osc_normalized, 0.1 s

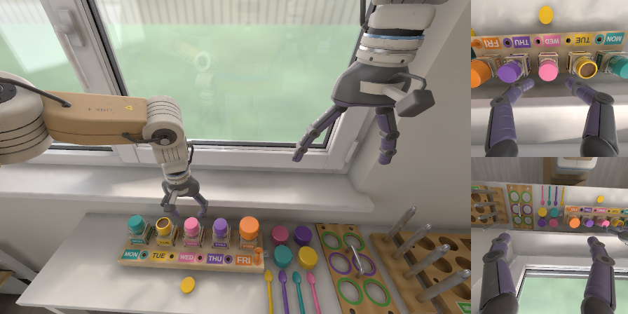R 375 -165 446, 0 0 -100, 0 100 0, 126, tips 0 -74 146, 0 74 147. L 436 157 178, 1 0 -100, 0 100 0, 52, tips 0 34 145, 0 -34 146. Base. Camera 107 4 646, 79 4 -61, 5 -100 0

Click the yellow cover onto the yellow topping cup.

[0.000, 0.000, 0.000, 0.000, 0.000, 0.000, -1.00, 0.000, 0.000, 0.000, 0.000, 0.000, 0.000, 0.001, -0.001, 0.004, 0.000, 0.000, 0.000, 0.15, 0.000, 0.000, 0.000, 0.000, 0.000, 0.000, 0.000, 0.000, 0.000]
